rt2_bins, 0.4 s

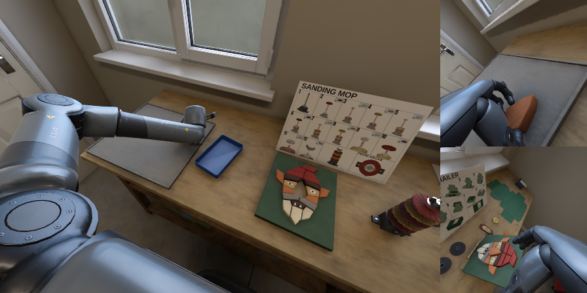R 489 -586 1218, -12 21 -97, -13 -97 -19, 96, tips 17 -13 122, 29 106 123, 6 107 125, -18 107 121. L 585 376 808, 0 0 -100, -37 -93 0, 28, tips 18 -15 108, 27 -77 109, 6 -44 75, -13 -40 66. Base. Head 22 48. Camera 124 29 1378, 62 25 -74, 37 -93 0

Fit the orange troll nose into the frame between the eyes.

0 128 128 128 128 128 128 0 128 128 128 128 128 128 128 128 128 128 128 128 128 128 127 128 128 128 191 128 127 128 128 130 128 128 128 127 128 128 128 128 128 128 128 128
